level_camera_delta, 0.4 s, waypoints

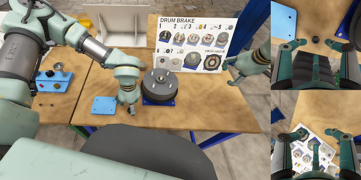R 421 389 367, 15 92 37, -98 18 -6, 56, tips 0 -36 146, 31 18 146, -31 18 147. L -26 504 277, 0 100 0, 71 0 71, 58, tips 0 37 146, 32 -19 146, -32 -18 147. Base. Head 13 54. Camera 564, 0 81 59, 100 0 0

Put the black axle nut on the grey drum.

R513510501501502497499t500500500i500499500m500500500 L499506500500501500501t500500500i501500500m500500500 B500500500
